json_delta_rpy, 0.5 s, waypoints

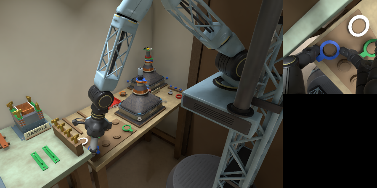R 396 583 29, 14 19 -97, 81 -59 0, 46, tips 0 -36 176, 30 112 167, 0 33 177, -30 111 167. Camera -208 834 646, 64 -60 -48, -69 -73 -1

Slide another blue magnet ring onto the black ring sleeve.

{"arm": {"position": {"x": 19.8, "y": -66.0, "z": 73.4}, "rotation": {"roll": -0.1, "pitch": 0.1, "yaw": 0.0}, "grip": 0.20, "thumb": {"thumb_x": 0.0, "thumb_y": 5.2, "thumb_z": -0.9}, "index": {"index_x": 0.0, "index_y": -14.0, "index_z": 8.6}, "middle": {"middle_x": 0.0, "middle_y": -7.5, "middle_z": -1.6}, "ring": {"ring_x": 0.0, "ring_y": -14.0, "ring_z": 7.6}}}
